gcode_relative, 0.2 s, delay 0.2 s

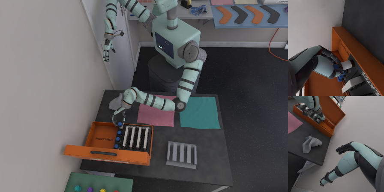R 430 -178 274, 0 0 -100, 86 50 0, 81, tips 13 -10 103, 18 89 104, 3 90 105. L 623 215 103, 36 61 -71, -86 52 0, 16, tips 12 -24 104, 18 -52 105, 3 -53 105. Base. Camera 709 720 1010, -29 -52 -80, -82 57 -8

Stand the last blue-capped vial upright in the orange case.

T2 G91 G1 X0.5 Y0.5 Z-4.2 A0.0 B0.0 C0.0 S1.3
